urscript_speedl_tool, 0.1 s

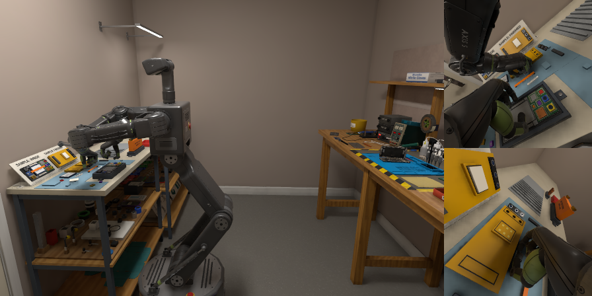R -779 519 1526, 0 100 0, 4 0 100, 7, tips 18 31 106, 18 62 108, 7 45 62, -10 42 56, -22 42 51. L -622 449 1469, -3 100 0, 100 3 -5, 15, tips 19 -24 109, 17 -66 108, 6 -43 74, -10 -40 66, -21 -39 59. Base. Camera 518, 0 25 97, 100 1 0

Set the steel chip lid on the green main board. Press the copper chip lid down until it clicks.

speedl(in_tool([0.001, -0.008, -0.006, 0.00, 0.00, 0.00]), a=5) # right
rq_move(255) # right
set_thumb([0.000, 0.000, 0.000]) # right
set_index([0.000, 0.000, 0.000]) # right
set_middle([0.000, 0.000, 0.000]) # right
set_ring([0.000, 0.000, 0.000]) # right
set_little([0.000, 0.000, 0.000]) # right
speedl(in_tool([-0.238, -0.005, -0.057, -0.03, 0.02, 0.00]), a=5) # left
rq_move(222) # left
set_thumb([-0.009, -0.008, -0.005]) # left
set_index([0.000, 0.000, 0.000]) # left
set_middle([0.000, 0.000, 0.000]) # left
set_ring([0.000, 0.000, 0.000]) # left
set_little([0.000, 0.000, 0.000]) # left
set_base([0.000, 0.000, 0.00])
